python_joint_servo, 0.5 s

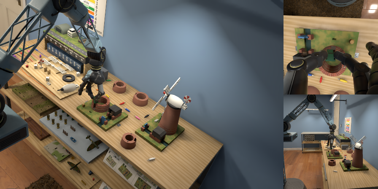R joints 1 40 5 107 -17 41 -72, 673 -8 128, -10 -15 -98, 1 99 -15, 13, tips 0 -19 176, 30 94 176, 0 17 178, -30 95 177. Torso joints 578. Base. Camera -250 -865 1106, 70 41 -58, 60 -78 18
arm.servo_j([0.015, 0.703, 0.085, 1.863, -0.301, 0.713, -1.259])
arm.gripper.move(0.013)
arm.move_thumb(0.000, -0.019, 0.176)
arm.move_index(0.030, 0.094, 0.176)
arm.move_middle(0.000, 0.017, 0.178)
arm.move_ring(-0.030, 0.095, 0.177)
torso.move(0.578)
base.move(0.000, 0.000, 0.000)

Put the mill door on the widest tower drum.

arm.servo_j([0.000, 0.718, 0.075, 1.855, -0.306, 0.715, -1.238])
arm.gripper.move(0.000)
arm.move_thumb(0.000, -0.010, 0.172)
arm.move_middle(0.000, 0.003, 0.172)
